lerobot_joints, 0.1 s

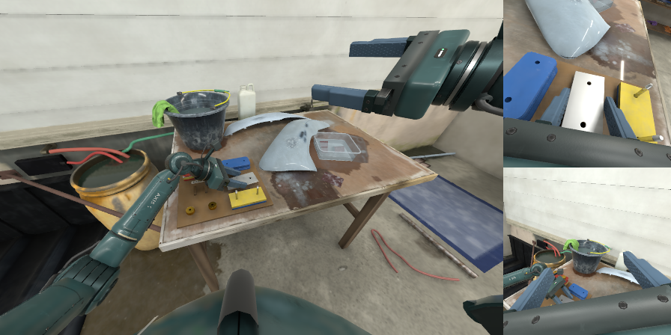R joints 50 63 -9 139 -105 53 6, 409 -161 384, 74 66 -7, 63 -67 39, 110. L joints 37 18 -31 91 -112 69 -37, 540 14 28, 27 -77 -58, -94 -33 0, 54. Torso joints 247. Base. Camera 114 -5 435, 77 -4 -64, -5 -100 0
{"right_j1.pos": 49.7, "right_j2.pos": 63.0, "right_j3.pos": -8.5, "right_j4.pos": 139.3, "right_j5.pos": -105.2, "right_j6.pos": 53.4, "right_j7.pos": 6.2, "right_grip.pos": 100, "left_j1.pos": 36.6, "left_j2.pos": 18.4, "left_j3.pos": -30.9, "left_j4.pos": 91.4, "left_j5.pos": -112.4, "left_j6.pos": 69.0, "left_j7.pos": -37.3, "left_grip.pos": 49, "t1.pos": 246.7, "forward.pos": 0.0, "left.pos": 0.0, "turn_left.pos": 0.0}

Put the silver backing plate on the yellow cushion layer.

{"right_j1.pos": 49.7, "right_j2.pos": 63.1, "right_j3.pos": -8.5, "right_j4.pos": 139.3, "right_j5.pos": -105.2, "right_j6.pos": 53.4, "right_j7.pos": 6.2, "right_grip.pos": 100, "left_j1.pos": 37.3, "left_j2.pos": 18.5, "left_j3.pos": -30.9, "left_j4.pos": 92.0, "left_j5.pos": -112.3, "left_j6.pos": 69.6, "left_j7.pos": -36.3, "left_grip.pos": 36, "t1.pos": 246.7, "forward.pos": -0.2, "left.pos": 0.0, "turn_left.pos": 0.0}
